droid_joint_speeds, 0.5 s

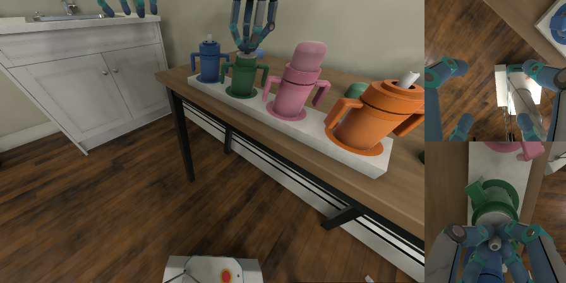R joints 90 27 -73 68 91 -89 -39, 536 -65 928, -1 1 -100, -12 99 1, 7, tips 0 -11 122, 10 0 122, 0 10 122, -10 0 122. L joints 92 41 -73 66 -84 93 -5, 573 190 986, 0 0 -100, 65 -76 0, 77, tips 0 46 122, 45 0 123, 0 -45 123, -45 0 123. Torso joints 407. Base. Camera 159 3 1001, 70 2 -71, 3 -100 0

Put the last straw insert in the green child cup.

[-0.01, 0.00, 0.00, 0.00, -0.01, 0.01, 0.00, 1.00, 0.000, 0.000, 0.000, 0.000, 0.000, 0.000, 0.000, 0.000, 0.000, 0.000, 0.000, 0.000, 0.00, 0.00, 0.00, 0.00, 0.00, 0.00, 0.00, 0.38, 0.000, 0.000, 0.000, 0.000, 0.000, 0.000, 0.000, 0.000, 0.000, 0.000, 0.000, 0.000, 0.000, 0.000, 0.000, 0.000]
